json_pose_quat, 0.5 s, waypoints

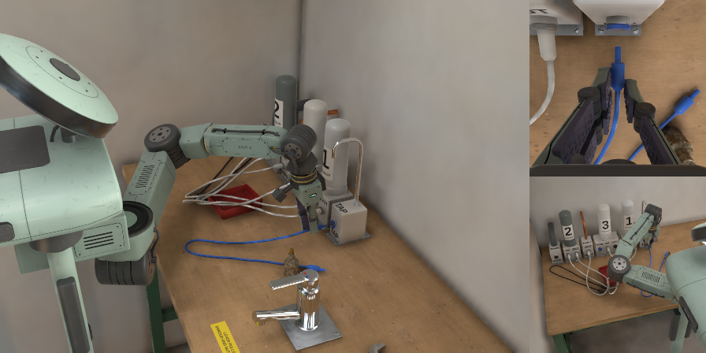R 700 64 64, 18 0 -98, -1 -100 0, 13. Base. Camera 114 -1052 949, 33 80 -51, 93 -38 1
{"arm": {"position": [0.700, 0.064, 0.064], "rotation": [0.000, 0.996, -0.004, 0.091], "gripper": 0.013}, "base": [0.000, 0.000, 0.000]}

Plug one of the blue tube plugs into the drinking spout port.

{"arm": {"position": [0.717, 0.063, 0.063], "gripper": 0.000}}
